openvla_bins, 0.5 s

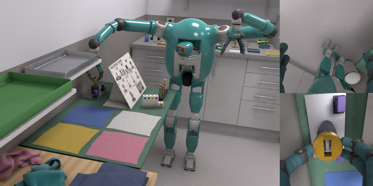R -312 -106 2040, -4 93 36, 96 13 -23, 43, tips 0 -29 145, 12 32 146, -12 30 146. L 593 -263 1902, -3 93 36, -96 7 -27, 126, tips 0 75 145, 12 -74 147, -12 -74 147. Base. Camera 776, 3 -93 -36

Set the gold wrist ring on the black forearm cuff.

128 134 130 128 128 128 57 128 128 128 128 128 128 128 128 128 128 128 128 128 128 128 255 128 128 128 128 128 128 128 128 128 128 128 128
